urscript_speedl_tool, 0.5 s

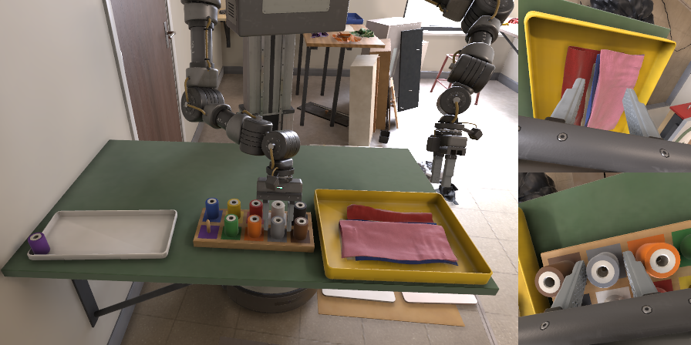R 56 605 663, -2 93 -36, -100 0 5, 47. L 493 526 759, -8 90 -44, -4 -44 -90, 50. Base. Camera 664, 1 55 83, 100 -1 0

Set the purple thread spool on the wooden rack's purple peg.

speedl(in_tool([0.029, 0.012, -0.070, 0.00, 0.01, 0.02]), a=5) # right
rq_move(145) # right
speedl(in_tool([0.000, 0.000, 0.000, 0.00, 0.00, 0.00]), a=5) # left
rq_move(139) # left
set_base([0.000, 0.000, 0.000])
